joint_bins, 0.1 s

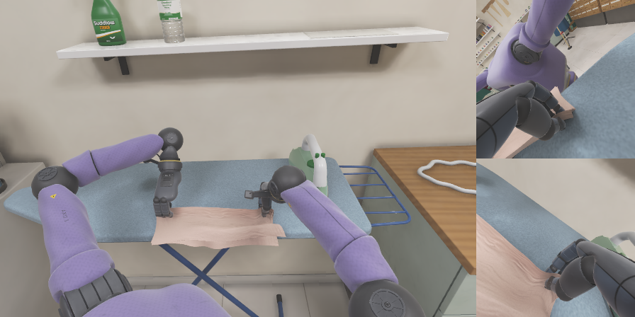R joints 126 -23 -93 46 -83 55 -151, 586 257 902, -8 13 -99, 70 71 4, 0, tips 18 28 105, 26 40 107, 7 40 106. L joints 12 107 14 102 141 -110 -113, 393 449 901, 1 1 -100, 71 70 1, 0, tips 16 -30 105, 26 -45 106, 7 -45 107. Torso joints 117. Camera 143 -130 1420, 58 63 -51, 72 -70 -5

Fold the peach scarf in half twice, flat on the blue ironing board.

128 128 128 128 128 128 128 0 128 128 128 128 128 128 128 128 128 128 128 128 128 128 128 128 0 128 128 128 128 128 128 128 128 128 128
